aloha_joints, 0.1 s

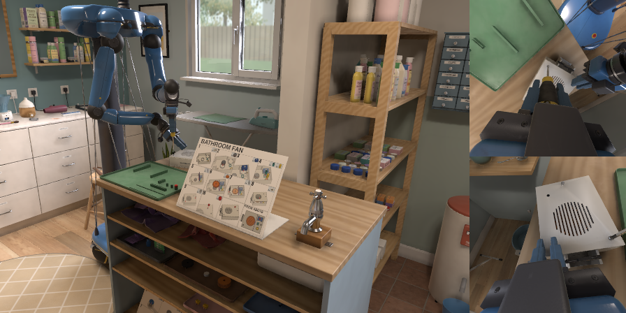R joints -40 -23 107 -40 -52 59, 405 -92 74, 75 -4 -66, -5 -100 0, 14. L joints -53 33 77 0 -110 -110, 401 -216 204, 0 0 -100, -29 96 0, 33. Torso joints 833. Base. Camera 1185 -1917 639, -24 92 -30, 97 26 2
[-0.930, 0.572, 1.352, 0.000, -1.924, -1.918, 0.35, -0.696, -0.400, 1.875, -0.705, -0.909, 1.029, 0.15, 0.833, 0.000, 0.000, 0.000]

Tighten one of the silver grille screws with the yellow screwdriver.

[-0.930, 0.574, 1.349, 0.000, -1.923, -1.465, 0.00, -0.688, -0.397, 1.866, -0.696, -0.906, 1.023, 0.15, 0.832, 0.000, 0.000, 0.001]
